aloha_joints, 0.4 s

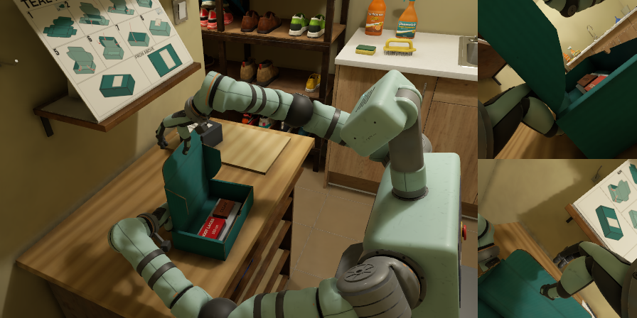R joints 118 25 -50 67 90 -114 91, 633 55 265, 16 1 -99, 98 11 16, 45, tips 12 10 105, 18 68 106, 3 68 105. L joints 70 30 -14 60 130 -99 -26, 635 82 37, -8 -51 -86, -15 86 -49, 30, tips 13 -18 104, 17 -61 105, 4 -61 105. Torso joints 144. Base. Camera 118 688 767, 39 -73 -56, -90 -44 -4
[1.226, 0.522, -0.236, 1.044, 2.270, -1.726, -0.452, 0.37, 0.013, -0.018, 0.104, 0.017, -0.061, 0.105, 0.004, -0.061, 0.105, 2.054, 0.433, -0.871, 1.176, 1.576, -1.993, 1.591, 0.56, 0.012, 0.010, 0.105, 0.018, 0.068, 0.106, 0.003, 0.068, 0.105, 0.144, 0.000, 0.000, 0.000]

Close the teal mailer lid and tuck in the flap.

[1.221, 0.520, -0.234, 1.046, 2.282, -1.732, -0.456, 0.37, 0.013, -0.018, 0.104, 0.017, -0.061, 0.105, 0.004, -0.060, 0.105, 2.024, 0.434, -0.879, 1.198, 1.580, -1.991, 1.608, 0.27, 0.012, 0.020, 0.105, 0.018, 0.055, 0.106, 0.003, 0.055, 0.105, 0.145, 0.000, 0.000, 0.000]
